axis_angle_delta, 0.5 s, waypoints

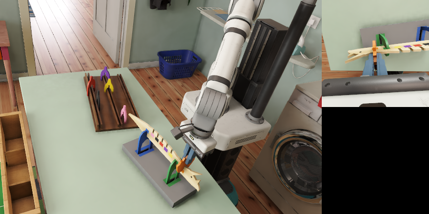R 441 334 169, 2 -8 -100, 16 -98 8, 6. Camera 876 767 770, -46 -67 -58, -87 46 16

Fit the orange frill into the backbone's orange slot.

position: 0.1 -0.4 -1.2; rotation: 0.80 0.21 0.56 3.2; gripper: 0.0
